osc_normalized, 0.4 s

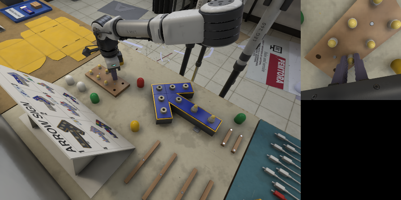R 668 -239 30, 0 0 -100, -48 -87 0, 15. Base. Camera 977 205 548, -48 -36 -80, -64 77 4

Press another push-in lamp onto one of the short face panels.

[-0.004, 0.012, 0.150, 0.000, 0.000, 0.000, 0.87, 0.000, 0.000, 0.000]
